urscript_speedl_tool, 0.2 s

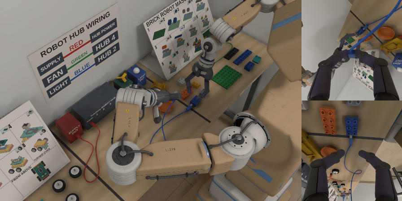R 181 1062 875, -22 94 -26, 76 0 -65, 30, tips 0 -23 146, 0 23 147. L 84 940 754, 60 62 51, -79 58 22, 8, tips 0 12 145, 0 -12 146. Base. Camera 1152, 0 78 62, 100 1 0

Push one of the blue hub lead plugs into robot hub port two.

speedl(in_tool([0.021, -0.003, 0.100, 0.00, 0.00, 0.00]), a=5) # right
rq_move(194) # right
set_thumb([0.000, 0.000, 0.000]) # right
set_index([0.000, 0.000, 0.000]) # right
speedl(in_tool([0.003, 0.004, -0.019, 0.00, 0.00, 0.00]), a=5) # left
rq_move(255) # left
set_thumb([0.000, 0.000, 0.000]) # left
set_index([0.000, 0.000, 0.000]) # left
set_base([0.000, 0.000, 0.00])
